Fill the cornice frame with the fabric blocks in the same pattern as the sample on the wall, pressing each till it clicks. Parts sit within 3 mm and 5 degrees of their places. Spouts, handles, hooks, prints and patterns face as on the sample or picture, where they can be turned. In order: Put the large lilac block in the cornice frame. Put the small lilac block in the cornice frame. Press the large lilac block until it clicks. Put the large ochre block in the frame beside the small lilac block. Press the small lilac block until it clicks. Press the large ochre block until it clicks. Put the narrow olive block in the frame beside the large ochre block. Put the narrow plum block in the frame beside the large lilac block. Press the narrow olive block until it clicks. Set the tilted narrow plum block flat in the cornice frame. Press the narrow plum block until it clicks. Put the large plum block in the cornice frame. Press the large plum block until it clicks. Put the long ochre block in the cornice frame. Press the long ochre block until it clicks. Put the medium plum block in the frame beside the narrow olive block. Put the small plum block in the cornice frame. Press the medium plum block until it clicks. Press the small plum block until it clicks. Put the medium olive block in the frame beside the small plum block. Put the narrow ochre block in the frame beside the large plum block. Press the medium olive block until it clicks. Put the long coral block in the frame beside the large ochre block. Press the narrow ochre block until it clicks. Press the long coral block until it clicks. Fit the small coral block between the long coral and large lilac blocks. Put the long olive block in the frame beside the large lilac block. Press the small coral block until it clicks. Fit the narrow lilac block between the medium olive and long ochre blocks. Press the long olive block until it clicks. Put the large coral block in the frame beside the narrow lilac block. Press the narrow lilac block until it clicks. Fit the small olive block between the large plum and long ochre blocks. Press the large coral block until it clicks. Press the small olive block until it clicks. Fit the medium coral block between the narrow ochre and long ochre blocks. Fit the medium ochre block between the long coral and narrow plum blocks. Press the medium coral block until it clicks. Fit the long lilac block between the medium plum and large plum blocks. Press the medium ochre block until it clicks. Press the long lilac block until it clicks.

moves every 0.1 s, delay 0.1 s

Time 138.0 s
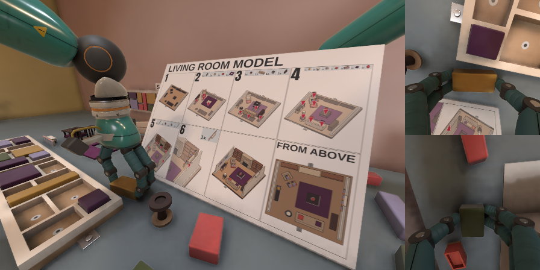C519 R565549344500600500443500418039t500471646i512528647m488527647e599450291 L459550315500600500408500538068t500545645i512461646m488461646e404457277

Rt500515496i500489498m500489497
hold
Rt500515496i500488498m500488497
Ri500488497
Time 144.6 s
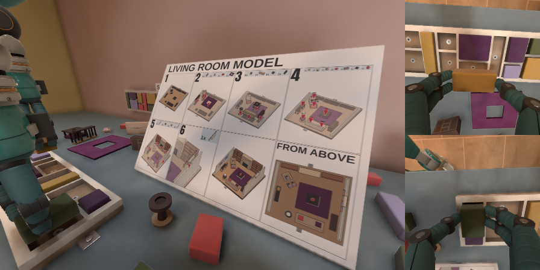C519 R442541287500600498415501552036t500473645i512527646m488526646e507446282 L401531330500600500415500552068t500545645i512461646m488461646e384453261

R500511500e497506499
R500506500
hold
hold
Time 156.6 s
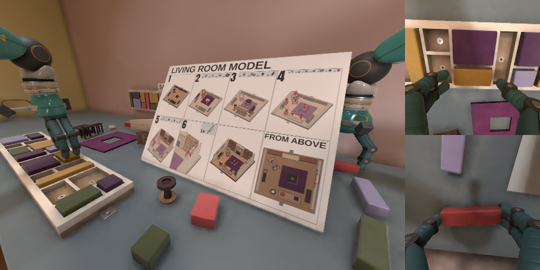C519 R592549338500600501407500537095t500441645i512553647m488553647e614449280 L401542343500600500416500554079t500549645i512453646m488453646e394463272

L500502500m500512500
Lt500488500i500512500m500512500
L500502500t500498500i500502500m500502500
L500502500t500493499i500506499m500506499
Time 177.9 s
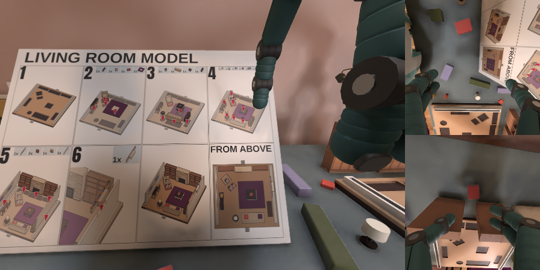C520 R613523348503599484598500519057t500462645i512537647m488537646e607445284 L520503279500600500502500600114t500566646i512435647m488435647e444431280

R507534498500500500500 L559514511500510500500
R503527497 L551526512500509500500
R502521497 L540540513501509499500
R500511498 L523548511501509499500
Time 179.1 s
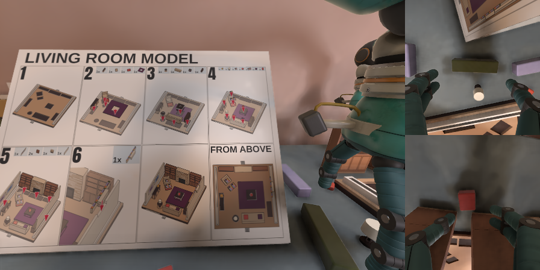C519 R616538347503599484598500519057t500462645i512537647m488537646e608454287 L548539286500600500528500596114t500566646i512435647m488435647e477458280

hold
R494513503t500504500i500496500m500496500 L494511505500499500500
R489525506t500505500i500495500m500495500 L489523508500498500500
R491526505t500505500i500495500m500495500 L491525506
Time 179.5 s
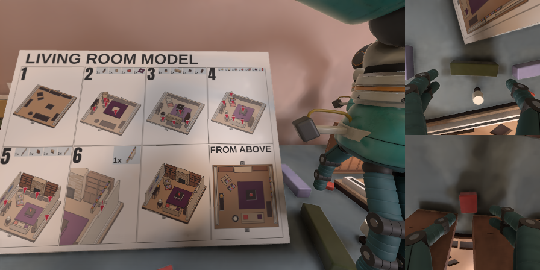C519 R615540347503599485598500519056t500463645i512536647m488536646e607456287 L547541287500600500527500596114t500566646i512435647m488435647e476459280

R497519502t500505500i500495500m500495500 L497518502
R500512499t500505500i500495500m500495500 L500511499
R501506499t500505500i500495500m500495500 L500505499
Rt500505500i500495500m500495500 L500502501
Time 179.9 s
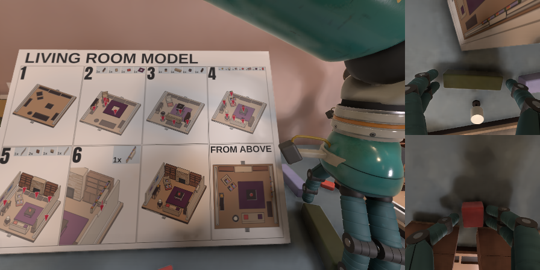C519 R613549348503599484598500519043t500470646i512530647m488529647e605461290 L545550288500600500526500596114t500566646i512435647m488435647e475464281

Rt500505500i500495500m500495500
Rt500505500i500495500m500495500 L500500500
Rt500505500i500495500m500495500
Rt500501500i500499500m500499500
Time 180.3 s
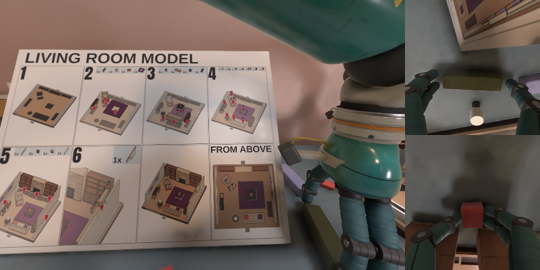C519 R613549349503599484598500519033t500474646i512525647m488525647e605462290 L545550288500600500526500596114t500566646i512435647m488435647e476464281

Rt500506498i500495499m500496499
Rt500512496i500491497m500492497
Rt500516494i500488496m500488496
hold
Rt500516495i500488497m500488497
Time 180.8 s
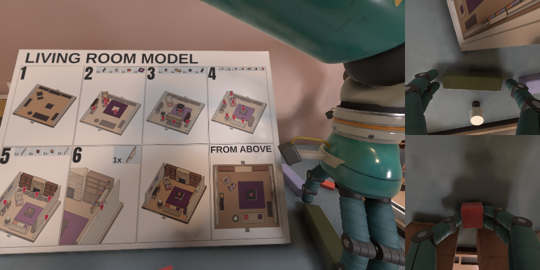C519 R613549349503599484598500519030t500476645i512524647m488523646e605461290 L545550288500600500526500596114t500566646i512435647m488435647e476464281

Rt500515495 Lt500492500i500508500m500508500
Lt500488500i500512500m500511500
Li500511500m500511500
Lt500493500i500504500m500504500
Lt500502500m500501500
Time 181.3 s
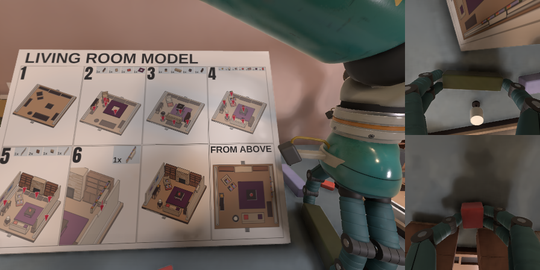C519 R613549349503599484598500519030t500476645i512524647m488523646e605461290 L545550288500600500526500596097t500558645i512444647m488444647e476464281

Lt500495502i500506501m500506501
Lt500489502i500511501m500511501
Lt500486502i500512501m500511501
Lt500483500i500514500m500514500
Li500514500
Lm500514500
hold
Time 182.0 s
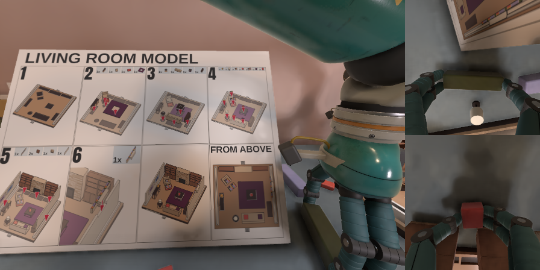C519 R613549349503599484598500519030t500476645i512524647m488523646e605461290 L545550288500600500526500596095t500558646i512446647m488446647e476464281

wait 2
R499486502e498490500 L500483500
R499469505e498482498 L499464500
R498454507501498501500e500476495 L497449500
R498447506502496501500 L493444499500499500500
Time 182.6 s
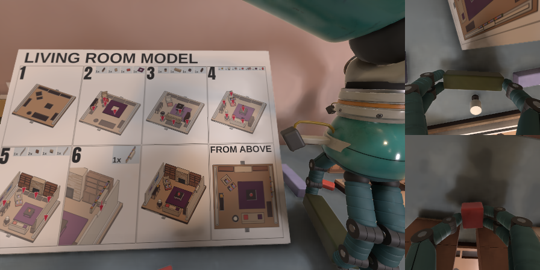C520 R613543350503599485598500519030t500476645i512524647m488523646e604458289 L545542288500600500526500597095t500558646i512446647m488446647e474459281

R497441505502494501500 L484443498500498500500
R495440502502493501500 L473448497500498500500
R492440495502492501500 L459460497499498500500e458468502
R490444486502492501500 L449473497499498500500
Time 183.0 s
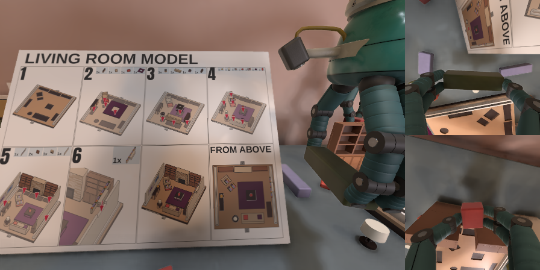C519 R611519352502599488596501527030t500476645i512524647m488523646e606446286 L538519287500600501524499597095t500558646i512446647m488446647e465444282

R486459472502493502500 L446486496500498500500
R483477460502494502500e529481460 L446496496500498501500
R483494451502493501500e533491455 L444500497499497501500
R482509446502493501500e534503454 L441501496
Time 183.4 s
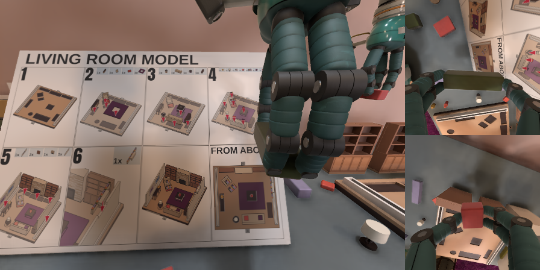C519 R606501341502600493593501538030t500476645i512524647m488523646e616435272 L515511286501600501521499598095t500558646i512446647m488446647e442436282

R482520446502492502500 L439500496500498500500
R482531448502492502500 L438501496500497501500
R484535456502493502500 L438500497500497501500
R486537465501493501500 L439500496499498501500e444499471
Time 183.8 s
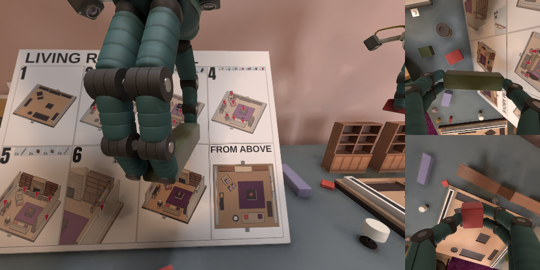C519 R598508318501600497588500548030t500476645i512524647m488523646e629439253 L489511285501600501517499599095t500558646i512446647m488446647e416435277

R487535475501494501500 L439500496499498500500e446500465
R489531483501495501500 L439500497500498500500
R490526489501496501500 L438501497500497501500
R491521494501497501500 L438500498500497501500
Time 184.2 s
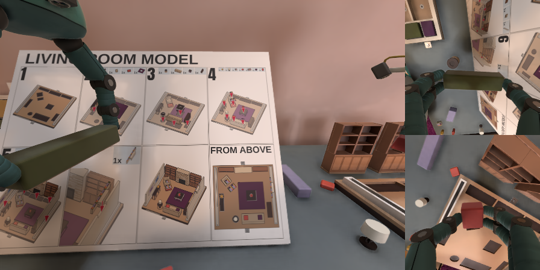C519 R593523306501600500583500556030t500476645i512524647m488523646e632443248 L462512283501600500514500599095t500558646i512446647m488446647e392437262

R494514497 L438500500500498501500
L438500502500498501500
L439500506500497501500e476503454
Re501503500 L440500509
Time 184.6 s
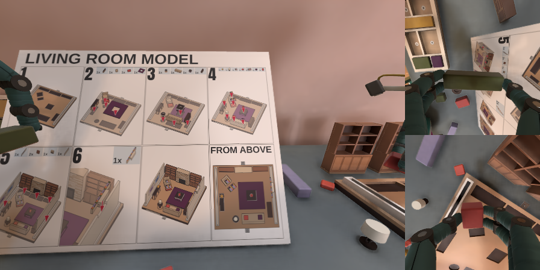C519 R590529305500600500582500558030t500476645i512524647m488523646e632443249 L439512283501600500511500599095t500558646i512446647m488446647e374440241

L443500518500498500500
L447501528500497501500
L457508537500497501500
L469518543500498501500
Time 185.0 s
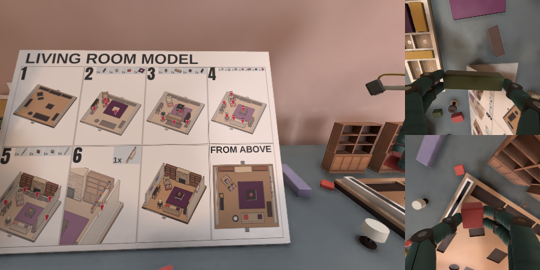C519 R590529305500600501582500558030t500476645i512524647m488523646e632444249 L411512290501600500506500600095t500558646i512446647m488446647e369442229

L481528536500498501500
L490535523
L496534511501499500500
L499528504501499500500e502505508
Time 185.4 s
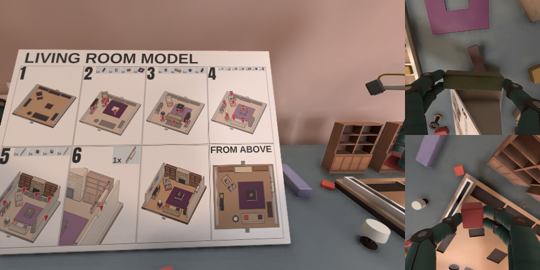C520 R590529305500600501582500558030t500476645i512524647m488523646e632444249 L401521304501600499504501600095t500558646i512446647m488446647e371447238

L500518501e501501503
Le500502501
hold
L500500500
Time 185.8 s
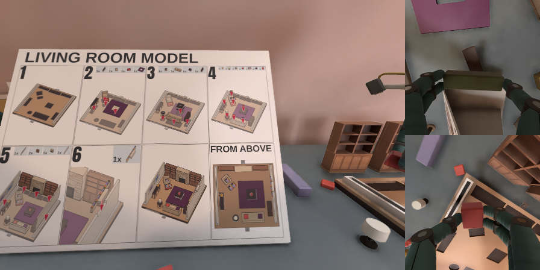C519 R590529305500600501582500558030t500476645i512524647m488523646e632444249 L400531306500600500503500600095t500558646i512446647m488446647e371449241

hold
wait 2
R501500500 L501499500
Ri500487496
hold
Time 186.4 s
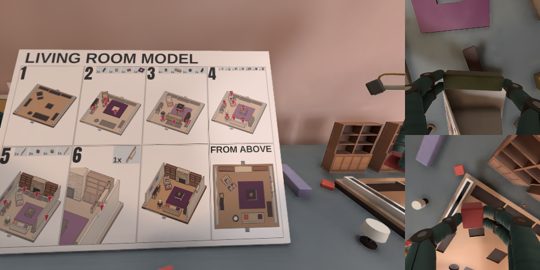C519 R590529305500600501582500558030t500476645i512524647m488523646e632444249 L401531306500600500503500600095t500558646i512446647m488446647e371449241

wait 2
B499501500
B499504500
L500500500 B498507500
B497509500
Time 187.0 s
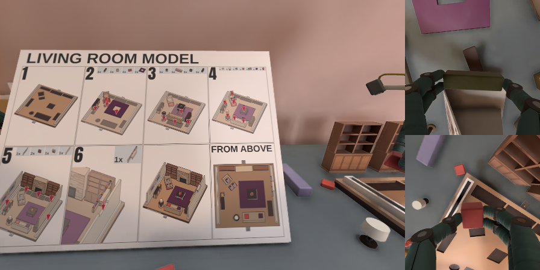C519 R590529305500600501582500558030t500476645i512524647m488523646e632444249 L401531306500600500503500600095t500558646i512446647m488446647e371449241

B495512500
B495514500
B494517500
B493519500
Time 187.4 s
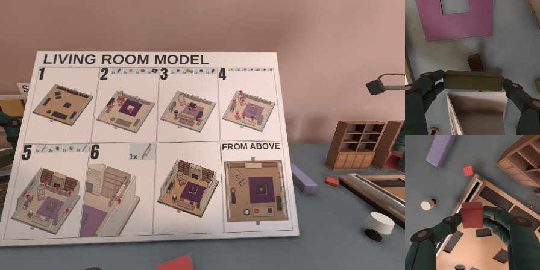C519 R590529305500600501582500558030t500476645i512524647m488523646e633444250 L401531306500600500503500600095t500558646i512446647m488446647e372449242

B493521500
B492523500
B491525500
B490527500
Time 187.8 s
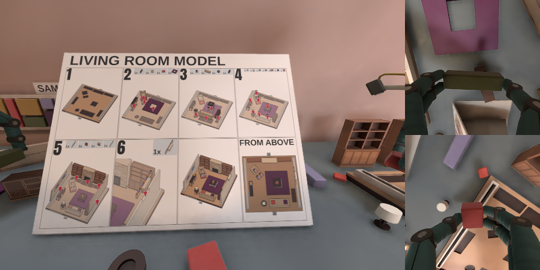C520 R590529305500600500582500558030t500476645i512524647m488523646e633444250 L401531306500600500503500600095t500558646i512446647m488446647e372449242

B490529500
B489531500
B488533500
B488534500
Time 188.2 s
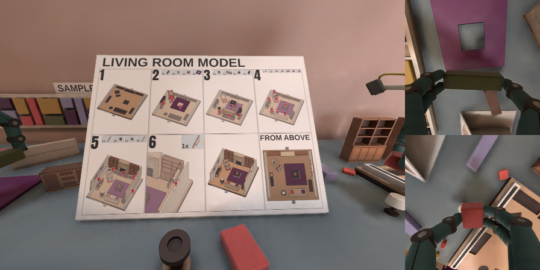C520 R590529305500600500582500558030t500476645i512524647m488523646e634444250 L401531306500600500503500600095t500558646i512446647m488446647e373449242

B488535501
B487536501
B487538500
B487539500
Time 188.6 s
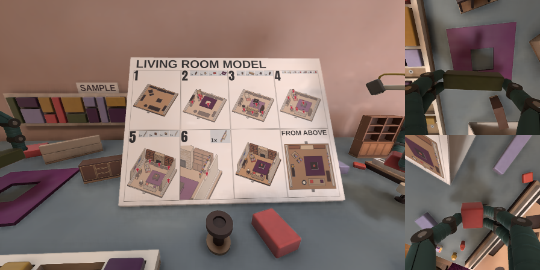C520 R590529305500600500582500558030t500476645i512524647m488523646e634444250 L401531306500600500503500600095t500558646i512446647m488446647e373449242

B486539500
B485540500
B486540500
B486540500
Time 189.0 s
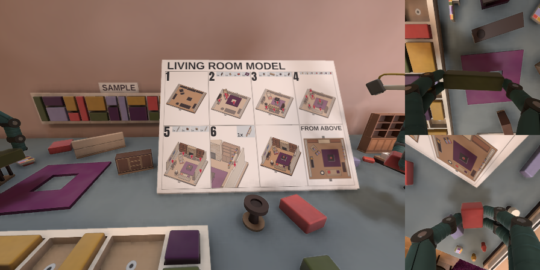C519 R590529305500600500582500558030t500476645i512524647m488523646e634444250 L401531306500600500503500600095t500558646i512446647m488446647e373449242

B486540501
B486540501
B486540500
B486540500
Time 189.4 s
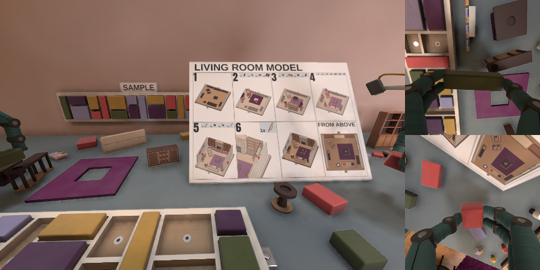C519 R590529305500600501582500558030t500476645i512524647m488523646e634444250 L401531306500600500503500600095t500558646i512446647m488446647e373449242

B486539500
B486538500
B487537500
B487536500
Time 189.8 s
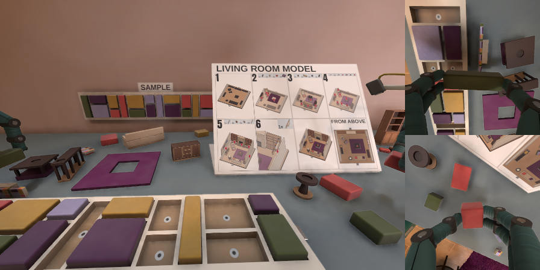C519 R590529305500600501582500558030t500476645i512524647m488523646e634444250 L401531306500600500503500600095t500558646i512446647m488446647e373449242

B487535500
B488534500
B489533501
B489531501
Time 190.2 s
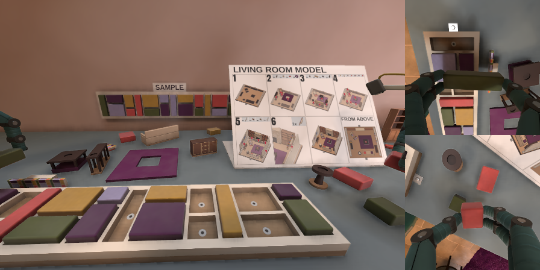C519 R590529305500600501582500558030t500476645i512524647m488523646e634444250 L401531306500600500503500600095t500558646i512446647m488446647e373449242

B490529500
B491527500
B491525500
B492523500
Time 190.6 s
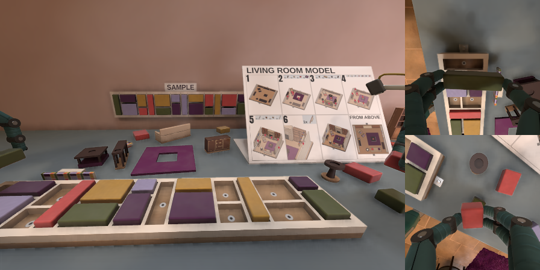C519 R590529305500600501582500558030t500476645i512524647m488523646e634444250 L401531306500600500503500600095t500558646i512446647m488446647e373449242

B493521500
B493518500
B494516500
Rt500514496m500487496 B495514500
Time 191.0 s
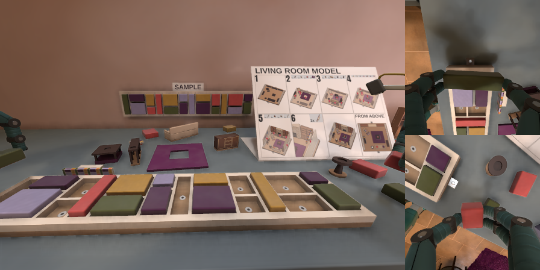C519 R590529305500600501582500558030t500476645i512524647m488523646e632444249 L401531306500600500503500600095t500558646i512446647m488446647e372449241

B496512500
B497509500
B498506500
B498504500
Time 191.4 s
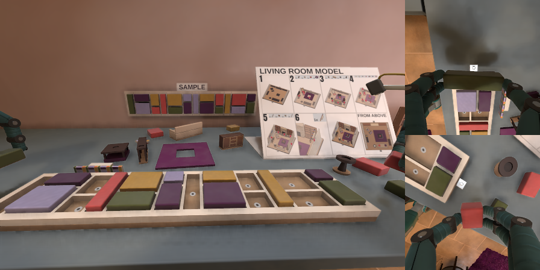C519 R590529305500600501582500558030t500476645i512523646m488523646e633444249 L401531306500600500503500600095t500558646i512446647m488446647e372449241

hold
hold
hold
R497500500 L500500502
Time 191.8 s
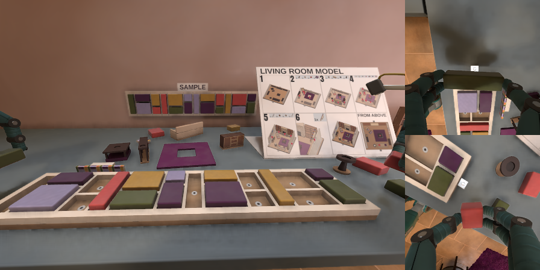C519 R590529305500600501582500558030t500476645i512523646m488523646e632444249 L401531306500600500503500600095t500558646i512446647m488446647e371449241

R482500499500497500500 L498499511
R463500499500493499500 L496499520500499500500
R448500500500490498500 L495500525
R439500499500489498500e468486547 L495500525500499500500
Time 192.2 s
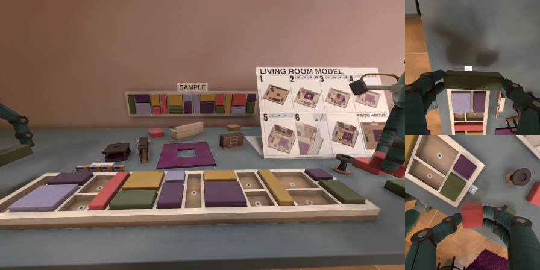C519 R580529305501600501578499563030t500476645i512523646m488523646e630443255 L400531312500600500502500600095t500558646i512446647m488446647e373450244

R435500498500488499500e460484549 L496499521
R435500498500488499500e453488549 L497499516500499501500
R435501497499488498500e449492547 L498500509
R435500498499488498500e444493543
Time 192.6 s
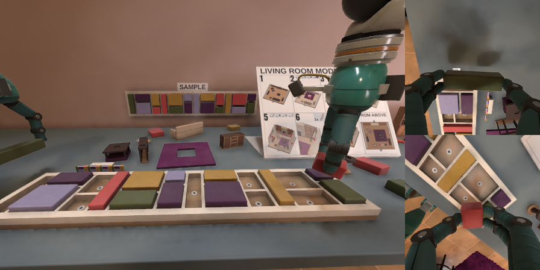C519 R552529304504600501565497576030t500476645i512523646m488523646e613437276 L398530320500600499501501600095t500558646i512446647m488446647e376452251

R435500498499488499500e440495536 L500501500501500500500
R434500498499488499500
R434500498500488499500
R435502498499488499500
